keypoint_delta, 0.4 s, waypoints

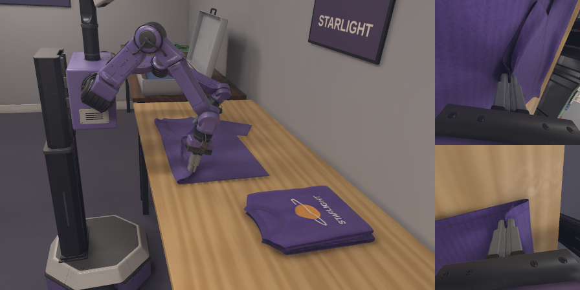R -58 641 1161, -26 96 -7, -92 -27 -27, 4. L -73 660 1682, -62 76 -18, -73 -64 -22, 3. Base. Camera 1494, 3 42 91, 100 -6 0

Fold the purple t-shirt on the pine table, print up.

R508502494487498495480492493 L500500500497498499503504501 B500500500
